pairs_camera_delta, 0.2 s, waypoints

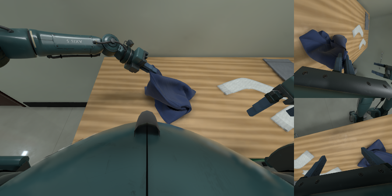R 368 40 325, 0 58 81, -100 0 0, 110. L 28 -123 514, 79 32 52, 59 -18 -79, 8. Base. Head 0 54. Camera 1337, 0 -58 -81

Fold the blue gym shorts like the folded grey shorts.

R: position x=+0 y=+0 z=+0 | L: position x=-2 y=-10 z=-21 rotation rx=+6.2 ry=+3.7 rz=+1.5 grip=-3 | head pan=+0.1 tilt=+0.0
